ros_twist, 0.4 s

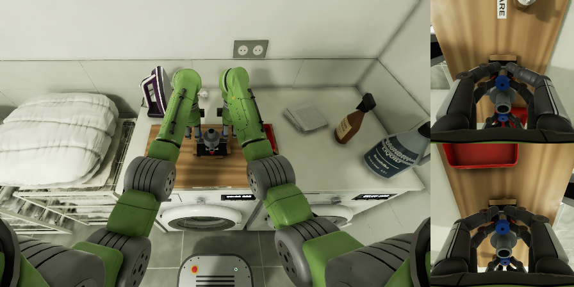R 601 -59 130, 0 0 -100, -100 0 0, 7, tips 18 -13 145, 18 10 144, -18 20 146, -18 -19 146. L 595 88 131, 0 0 -100, 100 0 0, 8, tips 18 13 145, 18 -10 144, -18 -19 147, -18 20 146. Base. Head 0 54. Camera 108 0 744, 58 0 -82, 0 -100 0

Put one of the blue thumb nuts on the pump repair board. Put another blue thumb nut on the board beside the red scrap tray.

right_twist: {linear: {x: -0.001, y: 0.001, z: 0.012}, angular: {x: 0.00, y: 0.00, z: 0.00}}
right_gripper: {position: 0.006}
right_thumb: {thumb_x: 0.000, thumb_y: 0.000, thumb_z: 0.000}
right_index: {index_x: 0.000, index_y: 0.000, index_z: 0.000}
right_middle: {middle_x: 0.000, middle_y: 0.000, middle_z: 0.000}
right_ring: {ring_x: 0.000, ring_y: 0.000, ring_z: 0.000}
left_twist: {linear: {x: -0.001, y: 0.000, z: 0.014}, angular: {x: 0.00, y: 0.00, z: 0.00}}
left_gripper: {position: 0.007}
left_thumb: {thumb_x: 0.000, thumb_y: 0.000, thumb_z: 0.000}
left_index: {index_x: 0.000, index_y: 0.000, index_z: 0.000}
left_middle: {middle_x: 0.000, middle_y: 0.000, middle_z: 0.000}
left_ring: {ring_x: 0.000, ring_y: 0.000, ring_z: 0.000}
cmd_vel: {linear: {x: 0.000, y: 0.000}, angular: {z: 0.000}}
head: {pan: 0.00, tilt: 0.00}
